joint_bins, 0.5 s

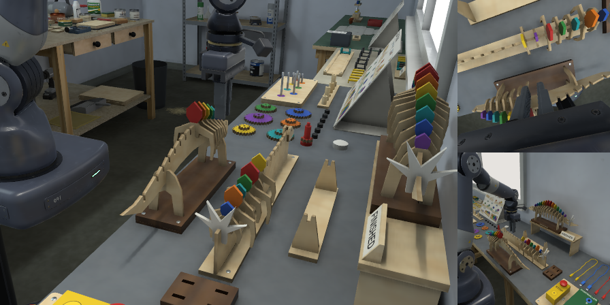R joints -23 24 92 0 65 23, 436 160 209, -1 0 -100, 0 -100 0, 15. Torso joints 505. Base. Camera 721 -600 491, -30 86 -42, 94 35 4

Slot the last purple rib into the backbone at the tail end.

151 171 96 128 117 105 34 128 128 128 128
